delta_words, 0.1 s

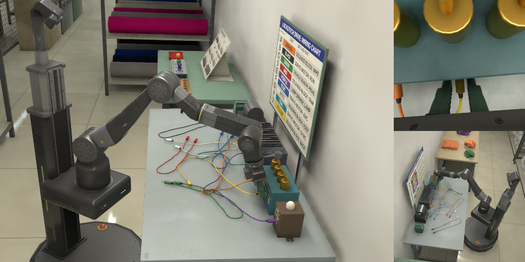R 280 867 1307, 29 96 2, 8 0 -100, 21. Base. Camera 921, 2 43 90, 100 -5 0

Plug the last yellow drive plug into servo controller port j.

R left 2 up 6 B500500500
